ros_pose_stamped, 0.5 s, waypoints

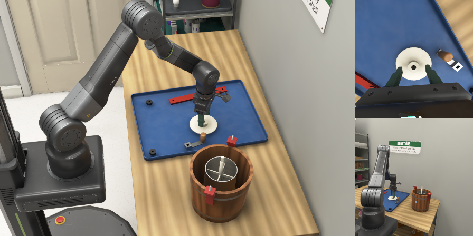R 575 191 850, 0 -1 -100, -51 -86 0, 62. Base. Camera 255 -1119 2204, 11 69 -71, 99 -15 1
pose: {position: {x: 0.5746, y: 0.1912, z: 0.8498}, orientation: {x: 0.964, y: -0.267, z: 0.002, w: 0.002}}
gripper: {position: 0.0618}
base: {forward: 0.0000, left: 0.0000, turn_left: 0.000}

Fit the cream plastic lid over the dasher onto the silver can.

pose: {position: {x: 0.5745, y: 0.1917, z: 0.8279}, orientation: {x: 0.964, y: -0.267, z: 0.001, w: 0.002}}
base: {forward: -0.0001, left: 0.0001, turn_left: 0.000}
